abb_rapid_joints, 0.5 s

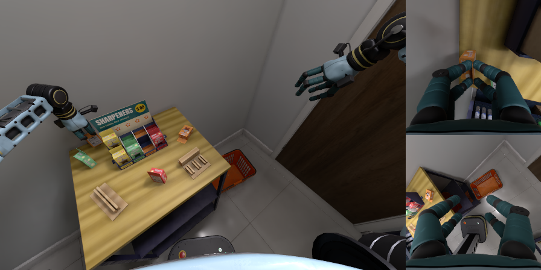R joints 105 78 -86 88 -77 82 -66, 531 -417 290, 39 25 -89, -14 -93 -33, 44, tips 19 -30 131, 19 30 132, -19 30 131, -19 -30 131. L joints 73 54 -71 64 72 -83 45, 585 450 99, 14 10 -98, -79 -58 -18, 0, tips 19 6 131, 19 -9 131, -19 -8 131, -19 7 131. Torso joints 730. Base. Camera 131 -8 575, 64 -7 -77, -10 -99 0
T_ROB_R: MoveAbsJ [104.7,77.8,-86.4,88.0,-77.4,81.9,-66.3], vmax, fine, tool0;
T_ROB_R: g_MoveTo 44.4;
T_ROB_R: Set_thumb [18.7,-30.2,131.1];
T_ROB_R: Set_index [18.6,30.4,131.5];
T_ROB_R: Set_middle [-18.6,29.8,131.2];
T_ROB_R: Set_ring [-18.6,-29.9,131.1];
T_ROB_L: MoveAbsJ [72.8,54.5,-71.1,64.5,71.8,-82.6,45.0], vmax, fine, tool0;
T_ROB_L: g_MoveTo 0.0;
T_ROB_L: Set_thumb [18.5,5.9,131.3];
T_ROB_L: Set_index [18.6,-8.5,131.2];
T_ROB_L: Set_middle [-18.6,-7.8,130.8];
T_ROB_L: Set_ring [-18.6,7.4,130.6];
Set_torso [729.7];
Set_base [0.0,0.0,0.0];

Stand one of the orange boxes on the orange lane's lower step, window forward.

T_ROB_R: g_MoveTo 45.0;
T_ROB_R: Set_thumb [18.7,-31.0,131.1];
T_ROB_R: Set_index [18.6,31.1,131.6];
T_ROB_R: Set_middle [-18.6,30.0,131.2];
T_ROB_R: Set_ring [-18.6,-30.6,131.1];
T_ROB_L: MoveAbsJ [81.9,53.1,-69.0,64.0,72.8,-94.3,24.3], vmax, fine, tool0;
T_ROB_L: Set_thumb [18.6,2.5,130.2];
T_ROB_L: Set_index [18.6,-3.3,129.4];
T_ROB_L: Set_middle [-18.6,-4.7,129.8];
T_ROB_L: Set_ring [-18.6,4.9,129.7];
